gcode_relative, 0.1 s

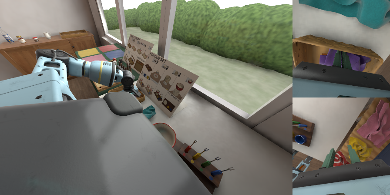R 451 -267 259, 10 0 -99, 71 -70 7, 40. L 329 506 19, -1 0 -100, -100 0 1, 4. Base. Head 54 46. Camera 148 65 550, 41 57 -72, 81 -58 0

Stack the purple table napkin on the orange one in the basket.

T2 G91 G1 X3.4 Y0.6 Z0.0 A0.0 B0.0 C0.0 S7.2
